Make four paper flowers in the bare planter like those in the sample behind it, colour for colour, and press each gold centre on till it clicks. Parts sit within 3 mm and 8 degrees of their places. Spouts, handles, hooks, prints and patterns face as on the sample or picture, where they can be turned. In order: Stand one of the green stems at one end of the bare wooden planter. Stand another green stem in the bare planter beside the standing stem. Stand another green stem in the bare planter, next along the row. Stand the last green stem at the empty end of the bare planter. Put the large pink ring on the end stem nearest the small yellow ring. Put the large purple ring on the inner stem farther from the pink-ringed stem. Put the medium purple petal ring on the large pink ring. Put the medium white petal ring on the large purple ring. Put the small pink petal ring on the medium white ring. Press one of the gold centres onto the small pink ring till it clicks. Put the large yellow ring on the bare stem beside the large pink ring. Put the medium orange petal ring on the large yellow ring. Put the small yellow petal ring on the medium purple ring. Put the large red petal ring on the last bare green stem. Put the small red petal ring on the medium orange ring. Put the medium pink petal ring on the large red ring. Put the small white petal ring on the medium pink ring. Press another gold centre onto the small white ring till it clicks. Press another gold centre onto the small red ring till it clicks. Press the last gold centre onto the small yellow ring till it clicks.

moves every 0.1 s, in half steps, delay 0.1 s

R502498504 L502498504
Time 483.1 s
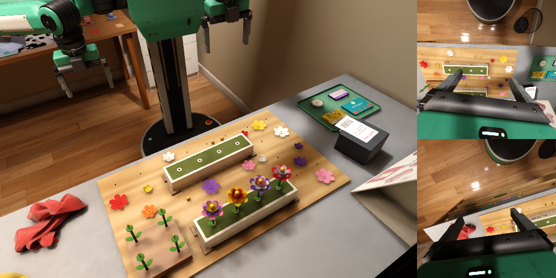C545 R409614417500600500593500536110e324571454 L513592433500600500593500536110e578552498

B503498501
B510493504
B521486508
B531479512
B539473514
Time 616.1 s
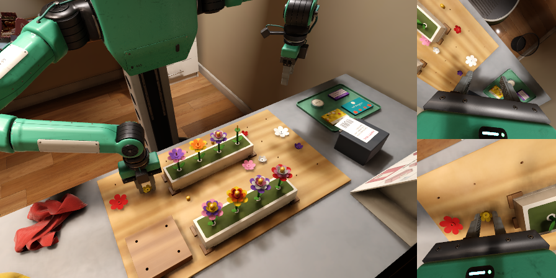C545 R448674368500600500594500534027e359592358 L565630448500600500543500590065e597574535

hold
R498482501
R500462500
R501438502500494500500
R504422505500488500500
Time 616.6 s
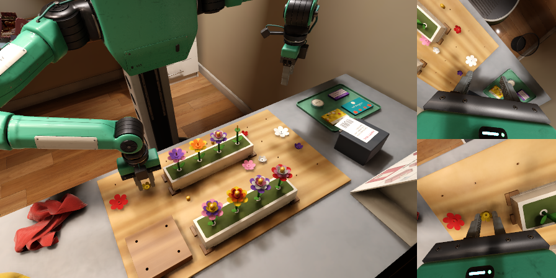C545 R448669368500600500594500535026e358591358 L565630448500600500543500590065e597574535

R516412506500480500500e514456492
R529412511500472500497e527456488
R543416518500470500496e544464485
R554426522500470500508e560468482
R562436527500470500500e571472483
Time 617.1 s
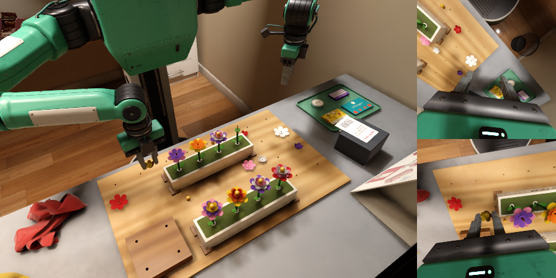C545 R456645372500600500583500556025e363580355 L565630448500600500543500590065e597574535

R567446527500472500500e574474484
R562462525500476500500e574484489
R554478522502480499500e565490493
R531500515502488499500
R509512505499494498500
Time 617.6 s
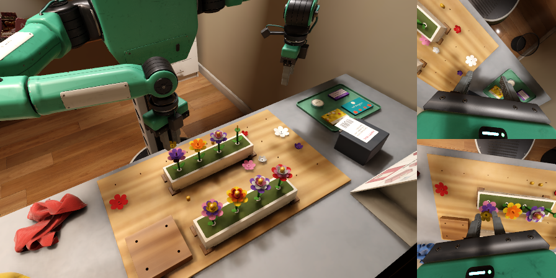C545 R472635378500600500568500573026e382574352 L565630448500600500543500590065e597573535

R498514501
R496508502
hold
R498500501
hold
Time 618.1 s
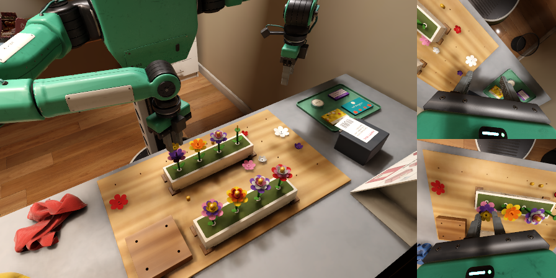C545 R473637378500600500567500574026e384575352 L565630448500600500543500590065e597573535

hold
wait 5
R500506500
R502512499
R500516500
R497516499
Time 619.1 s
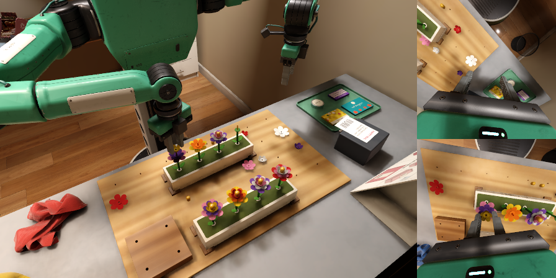C545 R473640378500600500567500574026e384576352 L565630448500600500543500590065e597573535

R496516502
R497514503
R497510503
R496506502
R496504502
